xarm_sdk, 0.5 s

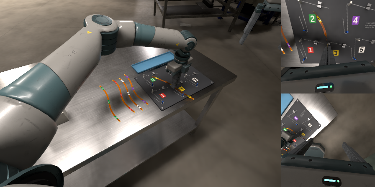R 777 -265 1142, 0 0 -100, 0 -100 0, 128. L 706 24 879, 0 1 -100, 84 -54 -1, 1. Camera 132 24 1428, 63 21 -75, 32 -95 0
right.set_servo_cartesian([777.2, -265.0, 1142.2, 180.0, 0.1, -0.1])
right.set_gripper_position(850)
left.set_servo_cartesian([705.5, 23.7, 879.0, -179.6, -0.2, 57.2])
left.set_gripper_position(10)

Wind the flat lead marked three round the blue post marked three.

right.set_servo_cartesian([777.1, -265.4, 1142.3, 180.0, 0.0, -0.1])
left.set_servo_cartesian([706.7, 23.6, 871.7, -179.6, -0.1, 54.1])
left.set_gripper_position(109)
